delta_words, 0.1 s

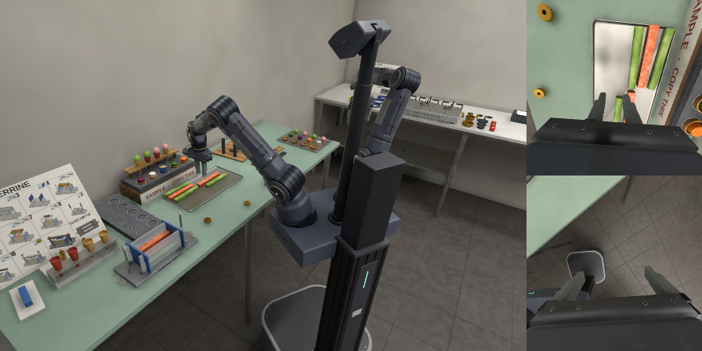R 502 573 1571, 0 100 0, 90 0 44, 110. L -268 766 1325, 1 100 0, -82 1 57, 30. Base. Camera 888, 2 50 86, 100 -3 0

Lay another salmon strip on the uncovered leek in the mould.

R right 0 L right 11 down 9 away 51 tipaway 0 B500500500
